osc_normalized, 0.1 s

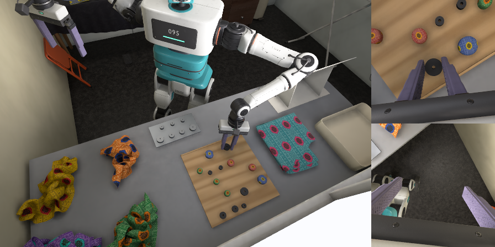R 385 -356 424, 0 0 -100, 0 -100 0, 128. L 382 377 58, 23 7 -97, 29 -96 0, 35. Base. Camera 858 283 954, -50 -14 -85, -34 94 5

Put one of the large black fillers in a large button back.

[0.000, 0.000, 0.000, 0.000, 0.000, 0.000, -1.00, -0.049, -0.108, 0.001, 0.000, 0.000, 0.000, 0.56, 0.000, 0.000, 0.000]
